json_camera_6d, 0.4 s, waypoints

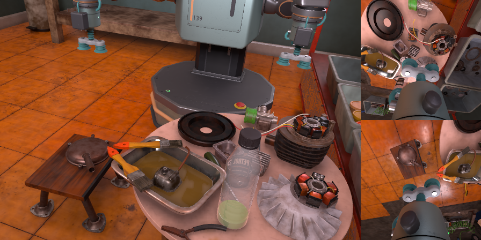R -222 -178 736, -6 84 53, 95 22 -24, 40. L 274 -134 707, -6 84 53, 94 22 -24, 40. Camera 812, 6 -84 -53
{"right": {"position": [-0.222, -0.178, 0.736], "rotation": [0.318, -0.492, 0.810, 0.946, 0.216, -0.240], "gripper": 0.040}, "left": {"position": [0.274, -0.134, 0.707], "rotation": [0.323, -0.490, 0.809, 0.945, 0.219, -0.245], "gripper": 0.040}}

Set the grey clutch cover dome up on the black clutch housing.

{"right": {"position": [-0.282, -0.097, 0.852], "rotation": [0.155, -0.524, 0.837, 0.986, 0.130, -0.101], "gripper": 0.040}, "left": {"position": [0.274, -0.134, 0.707], "rotation": [0.323, -0.491, 0.809, 0.945, 0.219, -0.245], "gripper": 0.040}}
